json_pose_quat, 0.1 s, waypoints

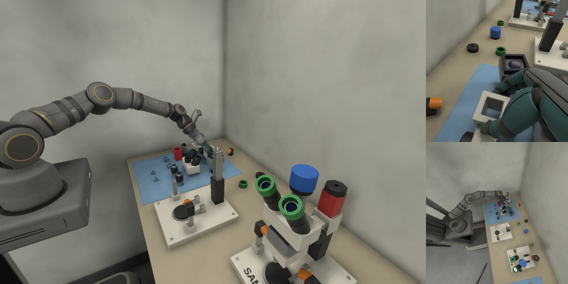R 660 136 852, 60 7 -79, -12 -98 -18, 38, tips 7 14 104, 18 62 105, 4 66 105. Base. Camera 304 -610 1284, 40 80 -44, 89 -45 -1
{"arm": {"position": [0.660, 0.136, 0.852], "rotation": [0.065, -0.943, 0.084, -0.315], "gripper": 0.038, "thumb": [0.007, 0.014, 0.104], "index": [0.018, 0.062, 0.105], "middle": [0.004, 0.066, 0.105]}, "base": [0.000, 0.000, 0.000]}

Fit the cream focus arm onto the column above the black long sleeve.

{"arm": {"position": [0.655, 0.126, 0.911], "rotation": [0.074, -0.958, 0.000, -0.276], "gripper": 0.023, "thumb": [0.018, 0.051, 0.091], "index": [0.017, 0.040, 0.098], "middle": [0.004, 0.050, 0.101]}, "base": [0.000, 0.001, 0.000]}
